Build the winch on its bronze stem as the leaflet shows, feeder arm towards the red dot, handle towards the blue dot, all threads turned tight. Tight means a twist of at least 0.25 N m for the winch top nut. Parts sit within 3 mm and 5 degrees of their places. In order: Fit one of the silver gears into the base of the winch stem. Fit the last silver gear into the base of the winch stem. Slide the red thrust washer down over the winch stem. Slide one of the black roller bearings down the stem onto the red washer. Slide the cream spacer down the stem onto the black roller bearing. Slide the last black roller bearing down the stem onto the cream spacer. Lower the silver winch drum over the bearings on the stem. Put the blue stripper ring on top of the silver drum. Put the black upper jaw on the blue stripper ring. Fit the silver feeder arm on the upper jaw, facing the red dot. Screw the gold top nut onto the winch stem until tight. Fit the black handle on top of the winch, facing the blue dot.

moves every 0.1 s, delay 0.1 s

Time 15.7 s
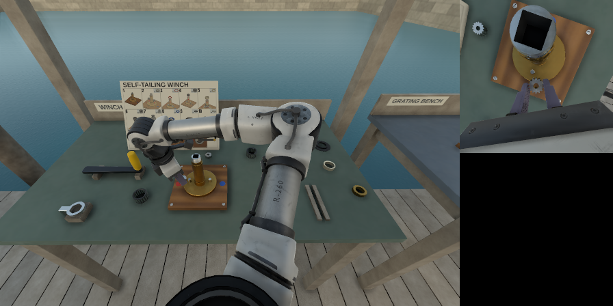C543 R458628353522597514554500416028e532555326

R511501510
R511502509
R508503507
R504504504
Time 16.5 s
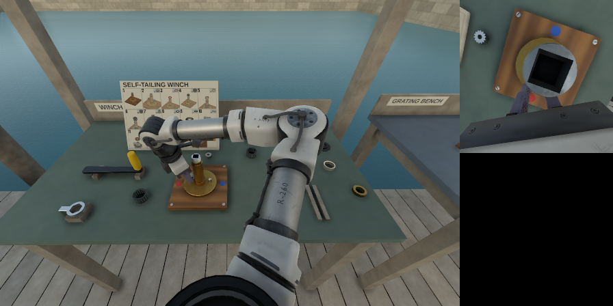C543 R463630357522597514554500416028e535556325

R500506500
R500507500
R500508500
R500508500
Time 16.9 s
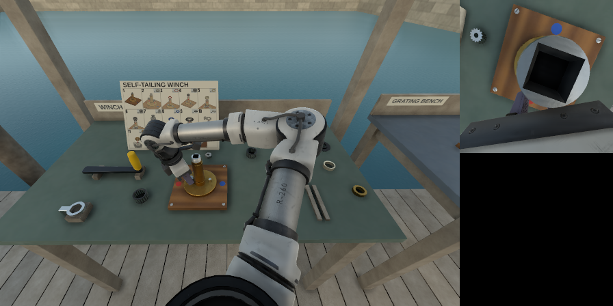C543 R463633357522597514554500416028e535558325

hold
hold
R500501500500500500520
R500500500
hold
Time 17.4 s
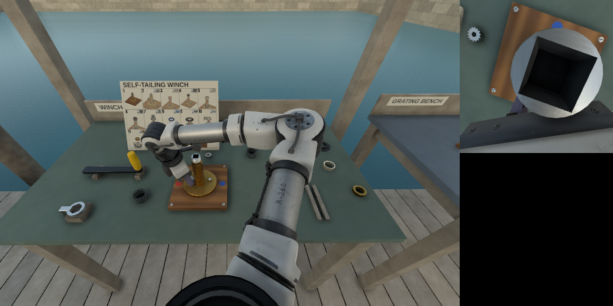C543 R463634357522597514554500416028e535558326

hold
hold
hold
R500499500
R499498499
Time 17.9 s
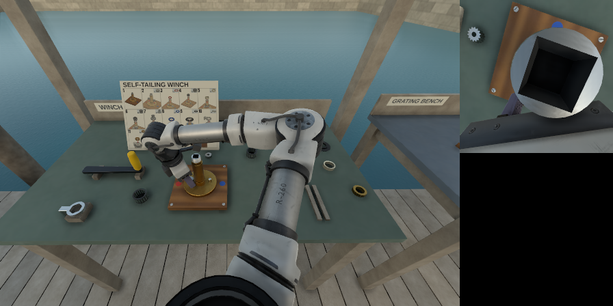C543 R463634357522597514554500416048e535558326

R495494497
R489489497500499500500
R482479506500495500500
R479470520500490500500
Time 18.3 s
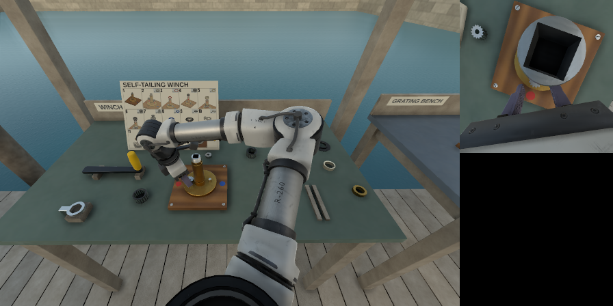C543 R460631356522597514555500417048e534557326

R488470539500485500500
R503478554500481500500
R518488561500479500500
R527495560500479500500
